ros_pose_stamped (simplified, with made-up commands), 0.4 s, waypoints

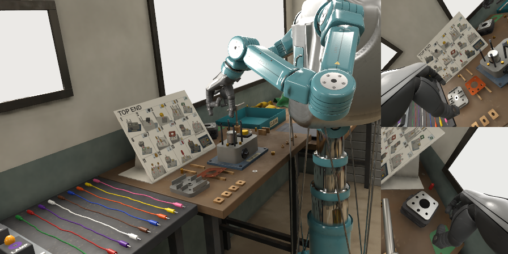R 451 -390 132, 2 11 -99, 100 9 3, 19, tips 16 22 106, 17 70 107, 7 43 74. L 394 241 257, 1 0 -100, -86 50 -1, 40, tips 15 -9 125, 15 -84 125, 6 -43 74. Base. Camera 324 1263 498, 16 -95 -26, -99 -14 -10
right_pose: {position: {x: 0.4515, y: -0.3898, z: 0.1316}, orientation: {x: -0.672, y: -0.738, z: -0.049, w: 0.028}}
right_gripper: {position: 0.0191}
right_thumb: {thumb_x: 0.0162, thumb_y: 0.0224, thumb_z: 0.1060}
right_index: {index_x: 0.0170, index_y: 0.0697, index_z: 0.1070}
right_middle: {middle_x: 0.0065, middle_y: 0.0433, middle_z: 0.0739}
left_pose: {position: {x: 0.3941, y: 0.2411, z: 0.2572}, orientation: {x: -0.499, y: 0.867, z: -0.003, w: 0.002}}
left_gripper: {position: 0.0400}
left_thumb: {thumb_x: 0.0154, thumb_y: -0.0086, thumb_z: 0.1245}
left_index: {index_x: 0.0150, index_y: -0.0840, index_z: 0.1253}
left_middle: {middle_x: 0.0061, middle_y: -0.0433, middle_z: 0.0743}
base: {forward: 0.0000, left: 0.0000, turn_left: 0.000}

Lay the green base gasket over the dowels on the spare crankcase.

right_pose: {position: {x: 0.4733, y: -0.4319, z: 0.1033}, orientation: {x: -0.774, y: -0.629, z: -0.062, w: 0.037}}
right_gripper: {position: 0.0190}
right_thumb: {thumb_x: 0.0171, thumb_y: 0.0230, thumb_z: 0.1069}
right_index: {index_x: 0.0170, index_y: 0.0707, index_z: 0.1080}
right_middle: {middle_x: 0.0056, middle_y: 0.0433, middle_z: 0.0741}
left_pose: {position: {x: 0.3911, y: 0.2697, z: 0.2733}, orientation: {x: -0.499, y: 0.866, z: -0.002, w: 0.001}}
left_gripper: {position: 0.0399}
left_thumb: {thumb_x: 0.0150, thumb_y: -0.0087, thumb_z: 0.1245}
left_index: {index_x: 0.0151, index_y: -0.0842, index_z: 0.1253}
left_middle: {middle_x: 0.0058, middle_y: -0.0435, middle_z: 0.0735}
base: {forward: -0.0003, left: -0.0001, turn_left: 0.000}
